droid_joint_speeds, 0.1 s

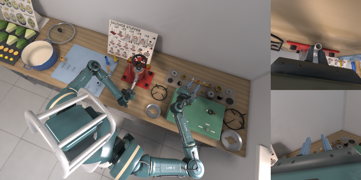R joints 73 60 -74 112 2 -55 81, 629 -282 331, 99 -6 -10, -6 -100 0, 35. L joints 75 20 -113 113 -155 93 122, 442 76 39, 68 19 -71, -26 97 0, 15. Torso joints 445. Base. Camera 137 -178 1081, 29 20 -93, 61 -80 2

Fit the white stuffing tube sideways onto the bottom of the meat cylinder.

[0.00, 0.00, 0.00, 0.00, 0.00, 0.00, 0.00, 0.68, 0.03, 0.02, 0.03, -0.10, 0.02, -0.11, -0.08, 1.00, 0.000, 0.000, 0.000, 0.00]
